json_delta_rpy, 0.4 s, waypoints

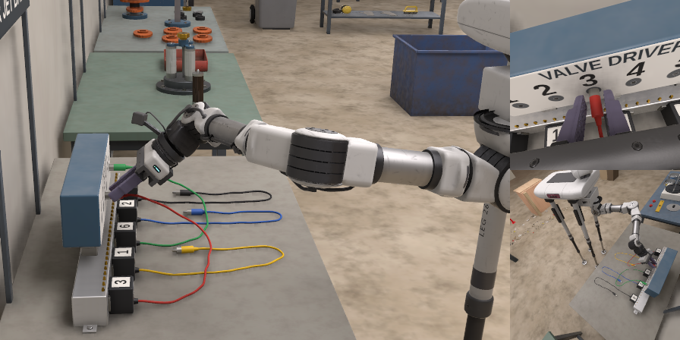R 837 -431 144, 74 -20 -64, -26 -97 0, 24. Base. Camera 1155 1042 760, -36 -86 -35, -93 38 3

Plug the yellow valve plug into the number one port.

{"arm": {"position": {"x": -56.2, "y": 14.0, "z": 36.2}, "rotation": {"roll": -0.2, "pitch": -0.9, "yaw": 0.4}, "grip": 0.26}}
